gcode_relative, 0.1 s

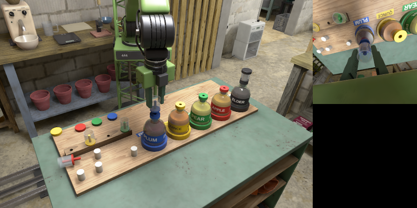R 923 75 184, 1 1 -100, -49 87 0, 34. Base. Camera 1564 29 638, -82 6 -58, 6 100 2

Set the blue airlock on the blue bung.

G91 G1 X-0.1 Y0.0 Z-4.1 A0.0 B0.0 C0.0 S0.3
